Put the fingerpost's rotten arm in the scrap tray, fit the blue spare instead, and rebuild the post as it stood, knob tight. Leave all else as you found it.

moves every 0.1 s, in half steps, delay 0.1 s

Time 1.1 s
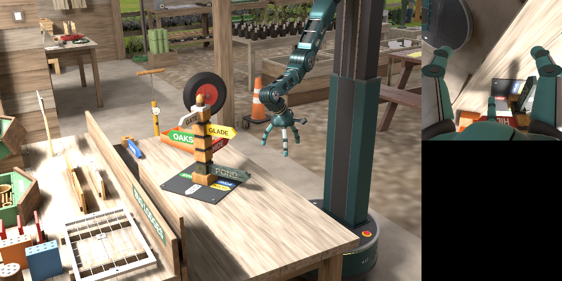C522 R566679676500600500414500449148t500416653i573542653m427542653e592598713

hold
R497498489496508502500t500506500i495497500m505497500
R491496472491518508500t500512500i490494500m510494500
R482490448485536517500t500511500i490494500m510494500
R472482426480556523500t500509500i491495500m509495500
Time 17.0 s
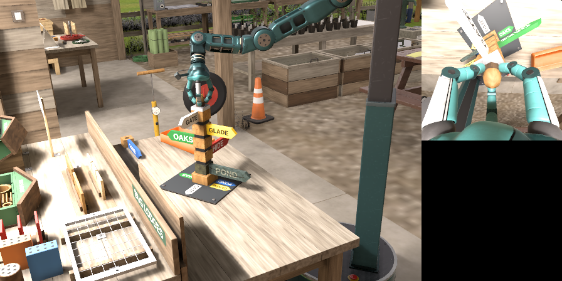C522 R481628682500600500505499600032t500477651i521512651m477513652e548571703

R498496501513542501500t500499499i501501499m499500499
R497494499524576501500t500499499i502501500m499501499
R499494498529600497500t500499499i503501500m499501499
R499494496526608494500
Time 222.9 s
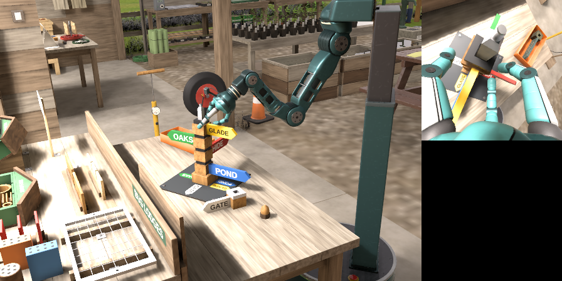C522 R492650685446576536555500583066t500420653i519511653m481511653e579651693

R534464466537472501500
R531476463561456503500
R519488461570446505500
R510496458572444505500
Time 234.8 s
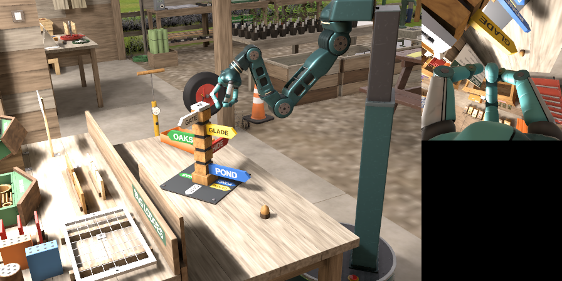C522 R506631668476584452591503460020t500473647i499499638m524486622e567642692

R550552413514470497500t500490505
R549556415516472496500m479512506
R545564404520472497500
R541574399523472498500m495503501
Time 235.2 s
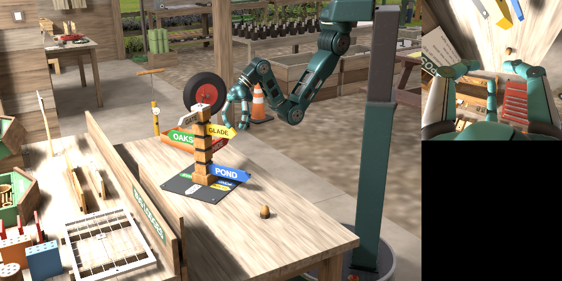C522 R519644642490591459599504485046t500467652i528516652m475514652e576646681

R539582406523472500500t500499500
R539584417522472500500
R539588428522472500500
R536598433524472502500
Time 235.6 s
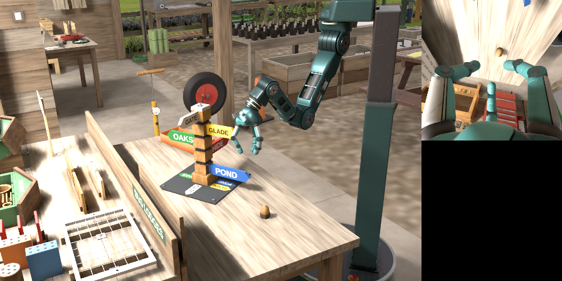C522 R528662621499597475600503507051t500466652i529517652m470517653e585647672

R532606439522474502500
R529610448520476503500
R524606463519480504500
R519598476514486503500
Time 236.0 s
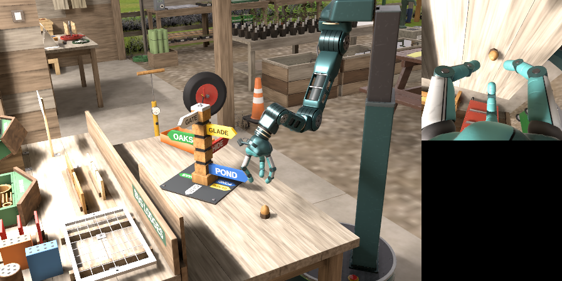C522 R536684608501600493596501528051t500466652i529517652m470517653e591647667

R511576489507492502500
R505552496
R500524500498498501500
R500506500
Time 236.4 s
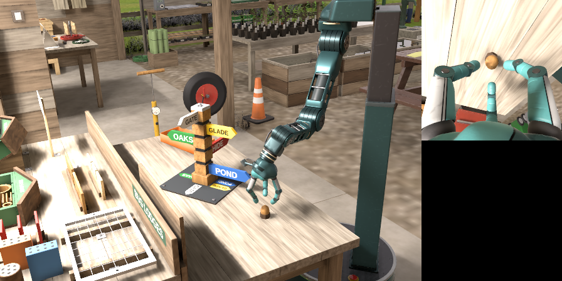C522 R539702605500600500594499535051t500466652i529517652m470517653e593647665

hold
R500500500
R500504500
R498518501
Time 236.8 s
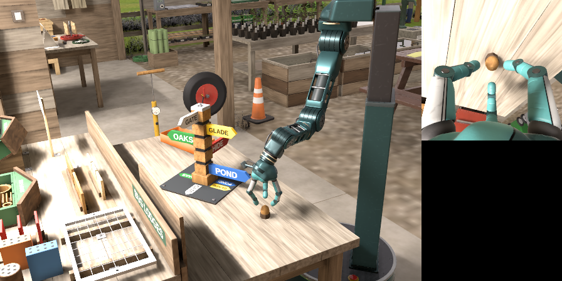C522 R539702605500600500593500536051t500466652i529517652m470517653e594648666

R498536501
R500544500
R500546500
R500542500
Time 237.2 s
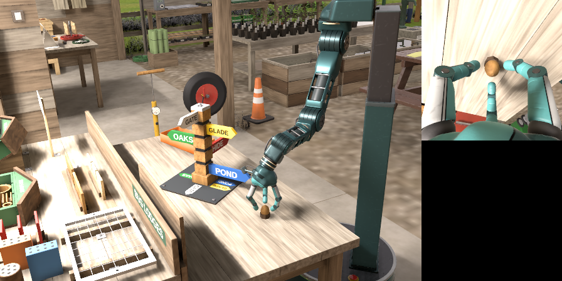C522 R539708605500600500593500535051t500466652i529517652m470517653e593647665

R500532500
R500518500
hold
hold
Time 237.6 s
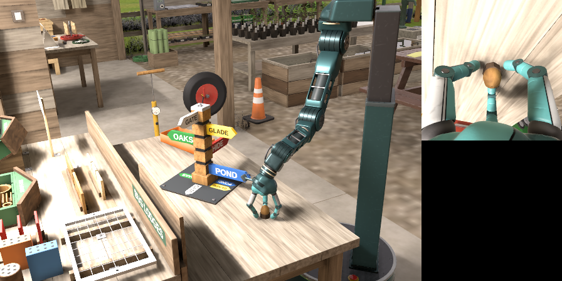C522 R539716605500600500593500536051t500466652i529517652m470517653e593647665

hold
Rt500502500i498499500m503499500
Rt500508500i494496500m507496500
Rt500511500i490494500m510494500
Rt500502500i499499500m502499499
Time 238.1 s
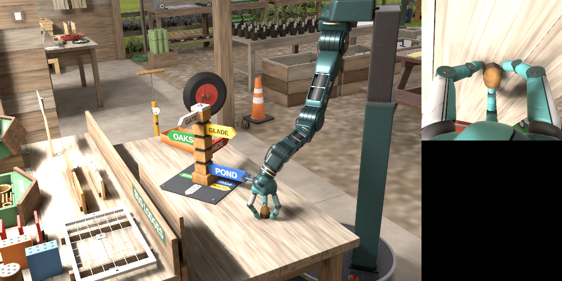C522 R539716605500600500594500535047t500469652i528516652m473516653e593647665

Rt500508497i489494496m512493495
Rt500517492i477487488m524486487
Rt500529485i465480476m535480476
Rt500530484i466480475m535480475
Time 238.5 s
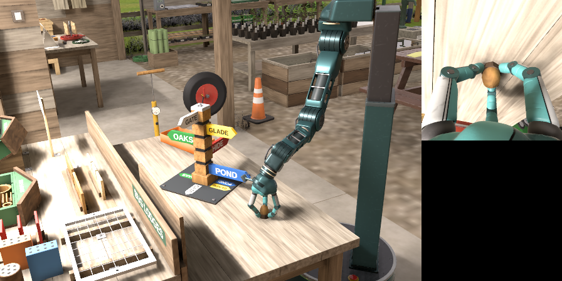C522 R539716605500600500594500535030t500476651i520512651m481511651e593647665

Ri467481476
Rm533481476
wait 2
R500496500
R500488500e499488498
R500478500e499476498
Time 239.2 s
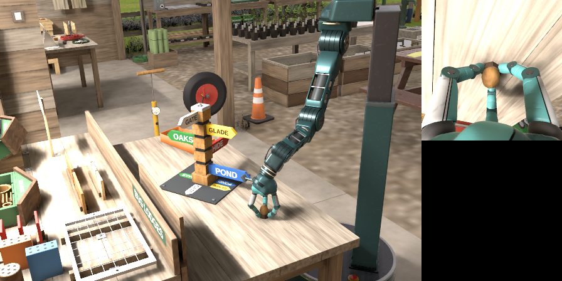C522 R539716605500600500594500535029t500476651i520511651m481511650e593647665

R500468500e499466498
R501460502e500460500
R501452502e500456500
R500444500e500456500
